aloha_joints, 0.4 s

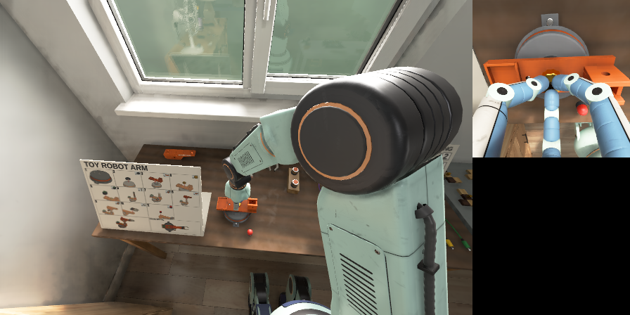R joints -31 25 117 -10 28 163, 343 229 78, 1 1 -100, -55 -84 -1, 7, tips 0 -12 147, 10 4 147, -9 6 147. Torso joints 202. Base. Camera 52 215 724, 63 4 -78, 6 -100 0
[-0.547, 0.442, 2.044, -0.183, 0.496, 2.853, 0.05, 0.000, -0.012, 0.147, 0.010, 0.004, 0.147, -0.009, 0.006, 0.147, 0.202, 0.000, 0.000, 0.000]

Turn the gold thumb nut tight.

[-0.547, 0.438, 2.044, -0.179, 0.502, 2.898, 0.05, 0.000, -0.012, 0.147, 0.010, 0.006, 0.146, -0.010, 0.005, 0.147, 0.202, 0.000, 0.000, 0.000]
